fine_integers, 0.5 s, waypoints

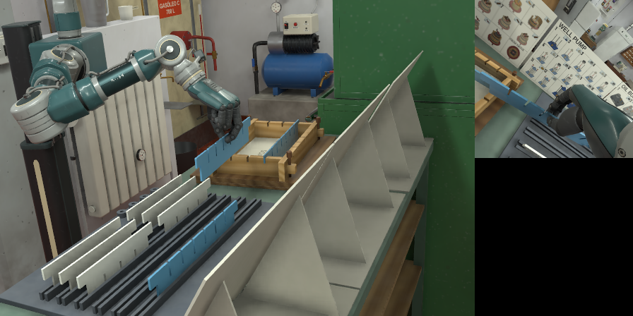R 555 -439 175, 2 0 -100, 96 -28 2, 0, tips 15 38 124, 24 53 125, 7 53 125, -10 42 56, -22 42 51. Base. Camera 719 -1637 551, -11 94 -34, 99 9 -7
55511,-43933,17488,25042,18725,258,0,1505,3843,12365,2358,5254,12550,686,5305,12472,-989,4190,5619,-2185,4216,5080,0,0,0

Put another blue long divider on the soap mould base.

60504,-24120,17426,24327,19550,504,0,1714,5084,11877,2192,4657,12263,585,4761,12199,-1038,4139,5687,-2136,4176,5099,0,4,0
